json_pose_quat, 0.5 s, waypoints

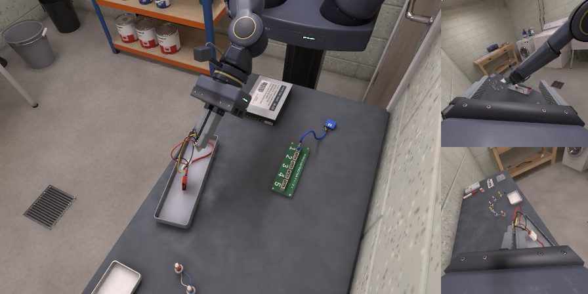R 743 -11 985, 82 -11 -56, -26 -94 -20, 5. L 381 139 1229, 78 -60 -17, -61 -66 -43, 110. Camera 1042 213 1469, -50 -30 -81, -44 90 -6
{"right": {"position": [0.743, -0.011, 0.985], "rotation": [0.026, -0.866, 0.165, -0.470], "gripper": 0.005}, "left": {"position": [0.381, 0.139, 1.229], "rotation": [0.068, 0.651, -0.404, 0.639], "gripper": 0.110}}

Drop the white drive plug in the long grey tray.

{"right": {"position": [0.744, -0.008, 0.961], "rotation": [0.164, -0.843, 0.206, -0.470], "gripper": 0.000}, "left": {"rotation": [0.067, 0.651, -0.404, 0.639]}}
